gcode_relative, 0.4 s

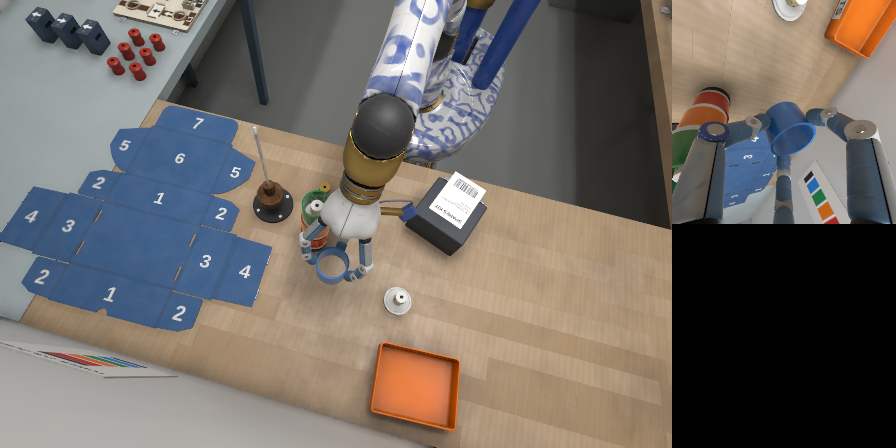R 622 49 150, 41 1 -91, 91 7 41, 51, tips 0 -26 146, 32 18 146, -32 18 146. Base. Camera 797 107 718, -37 -14 -92, -46 88 5

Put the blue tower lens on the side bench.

G91 G1 X14.3 Y28.0 Z-75.7 A0.4 B0.5 C3.9 S36.2
M100 (index) -0.6 1.0 -0.2
